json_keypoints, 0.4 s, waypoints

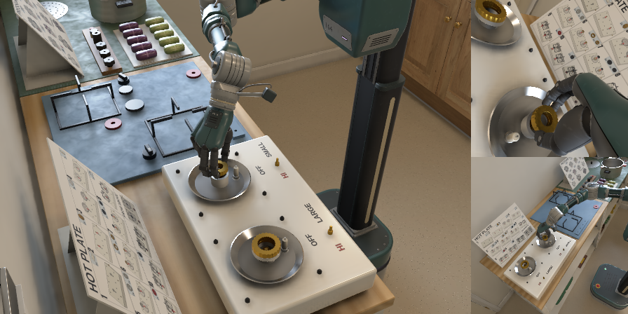R 578 253 993, 0 0 -100, 80 60 0, 36, tips 15 20 125, 24 71 126, 6 71 126, -10 43 56, -22 42 50. Base. Camera 909 1071 1767, -32 -69 -65, -90 43 -2
{"arm": {"points": [578.5, 253.5, 1112.9, 555.8, 236.8, 993.0, 600.2, 270.2, 992.8], "thumb": [14.9, 20.4, 124.5], "index": [23.8, 71.1, 125.5], "middle": [6.0, 70.8, 125.6], "ring": [-10.0, 42.9, 55.6], "little": [-22.0, 41.9, 50.5]}, "base": [0.0, 0.0, 0.000]}

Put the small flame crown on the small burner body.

{"arm": {"points": [576.5, 251.4, 1100.7, 559.5, 239.0, 980.8, 592.2, 263.6, 980.6], "thumb": [15.8, 35.9, 121.6], "index": [22.9, 63.7, 124.4], "middle": [5.9, 63.2, 123.5], "ring": [-10.1, 43.1, 55.5], "little": [-21.6, 41.9, 50.4]}}
